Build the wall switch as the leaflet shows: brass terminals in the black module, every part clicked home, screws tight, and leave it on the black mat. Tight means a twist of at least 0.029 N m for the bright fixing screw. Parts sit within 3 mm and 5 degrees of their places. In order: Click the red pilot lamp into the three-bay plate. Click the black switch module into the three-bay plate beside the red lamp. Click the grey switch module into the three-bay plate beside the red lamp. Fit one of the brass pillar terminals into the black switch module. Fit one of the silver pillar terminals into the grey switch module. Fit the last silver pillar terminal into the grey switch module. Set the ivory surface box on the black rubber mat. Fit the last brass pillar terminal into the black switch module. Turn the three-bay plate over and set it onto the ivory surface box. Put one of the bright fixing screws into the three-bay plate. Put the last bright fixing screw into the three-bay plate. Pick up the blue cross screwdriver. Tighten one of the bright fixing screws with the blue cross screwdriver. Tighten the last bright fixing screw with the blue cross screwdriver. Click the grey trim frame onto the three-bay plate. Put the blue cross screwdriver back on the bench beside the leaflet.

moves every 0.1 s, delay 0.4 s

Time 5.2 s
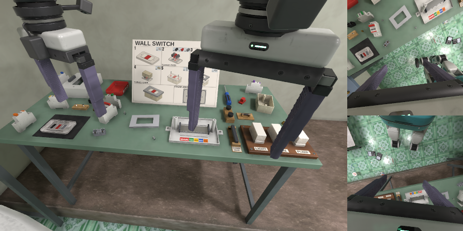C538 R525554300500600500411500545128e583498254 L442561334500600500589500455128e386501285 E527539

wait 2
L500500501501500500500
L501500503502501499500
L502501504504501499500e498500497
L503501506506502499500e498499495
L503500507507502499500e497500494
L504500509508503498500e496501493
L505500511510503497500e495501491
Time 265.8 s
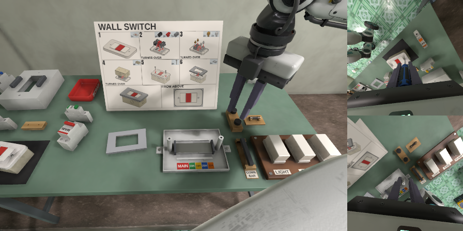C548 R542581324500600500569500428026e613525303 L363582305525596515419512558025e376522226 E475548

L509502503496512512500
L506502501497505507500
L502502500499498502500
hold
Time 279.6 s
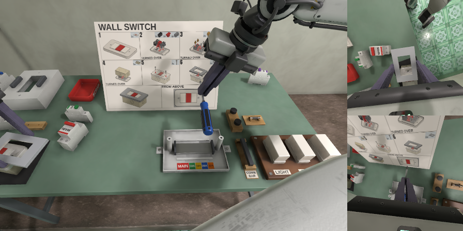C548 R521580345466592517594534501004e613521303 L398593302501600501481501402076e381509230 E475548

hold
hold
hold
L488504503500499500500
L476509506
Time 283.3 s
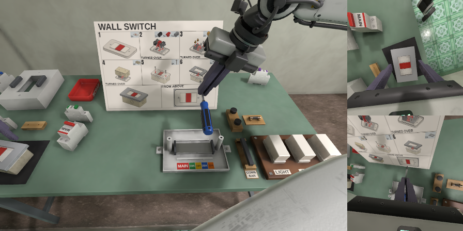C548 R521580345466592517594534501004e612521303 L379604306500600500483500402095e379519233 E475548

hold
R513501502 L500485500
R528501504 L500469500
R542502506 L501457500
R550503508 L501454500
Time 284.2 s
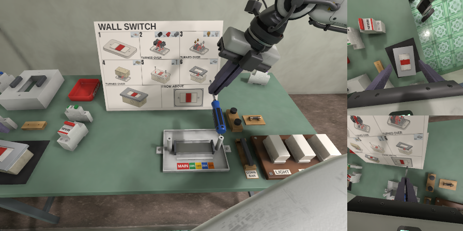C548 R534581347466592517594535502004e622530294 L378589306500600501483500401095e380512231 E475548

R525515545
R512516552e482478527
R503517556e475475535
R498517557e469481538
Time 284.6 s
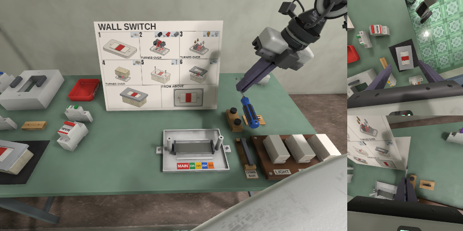C548 R556584356465592517594535502004e625536288 L379578306500600500483500401095e381509231 E475548

R495520555
R493521552
R493526541
R493531528
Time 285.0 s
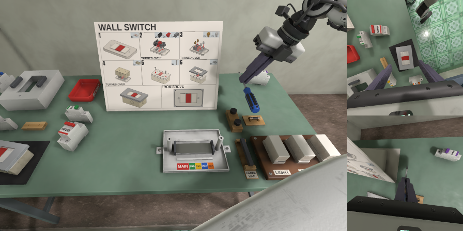C548 R561591378466593516594534501004e615528302 L379578306500600500483500401095e381509231 E475548

R494528518
R494522511
R496516505
R498512501
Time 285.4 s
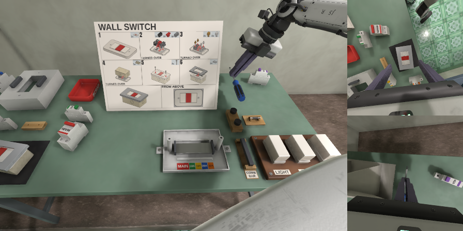C548 R559602397466593516594534501004e600529315 L379578306500600500483500401095e381509230 E475548

R500507500
hold
L500500500
hold
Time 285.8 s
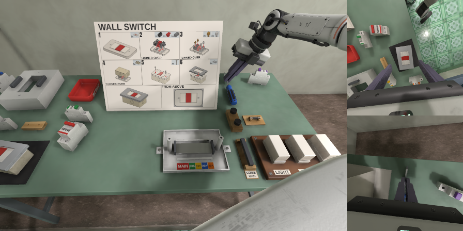C548 R558611401466592517594534501004e596532318 L378578306500600500483500401095e381509230 E475548

R500502500501500500512
hold
hold
hold
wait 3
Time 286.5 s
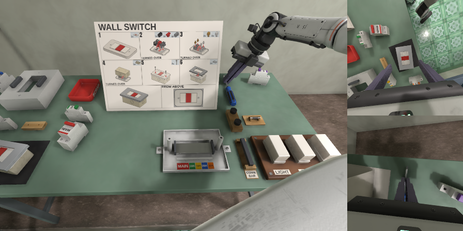C548 R557612401466593516594535501011e595533319 L378578306500600500483500401095e381509230 E475548

hold
R504489498
R508478494
R510470485
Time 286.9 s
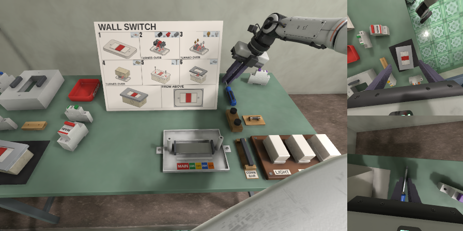C548 R558612401466592517594535501016e596533318 L378578306500600500483500401095e381509230 E475548

R511466477
R512463472
R512463470
R511466472
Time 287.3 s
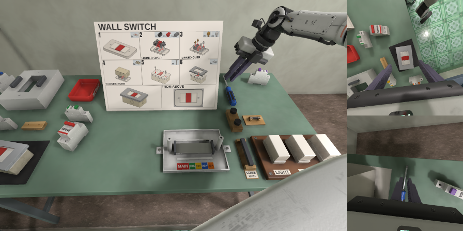C548 R560604398466592517594534501016e601529314 L378578306500600500483500401095e381509230 E475548

R510470475
R508476480
R505482485
R503491492
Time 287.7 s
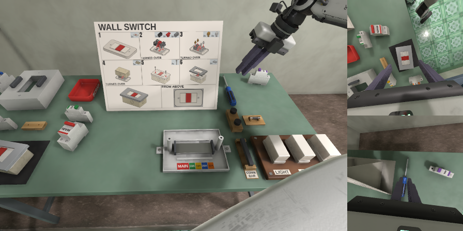C548 R566586385466592518594535501016e614527303 L378578306500600500483500401095e381510231 E475548

R501497497
hold
hold
hold
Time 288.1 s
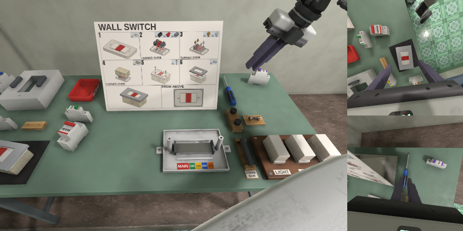C548 R568580379466592517594534501016e618528298 L378578306500600500483500401095e381509231 E475548

hold
hold
hold
hold
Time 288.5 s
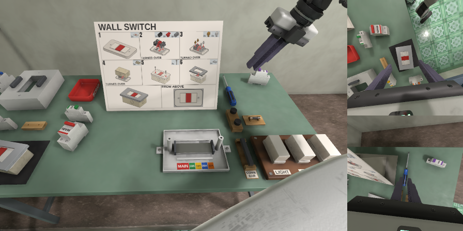C548 R568580379466592517594535501016e618528298 L378578306500600500483500401095e381509230 E475548

hold
hold
hold
hold
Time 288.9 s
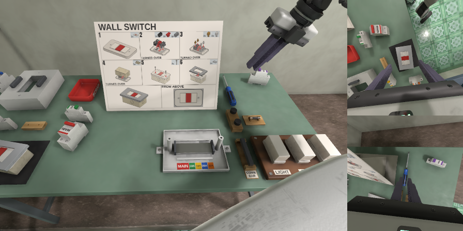C548 R568580379466592517594535501016e618528298 L378578306500600500483500401095e381509230 E475548

done
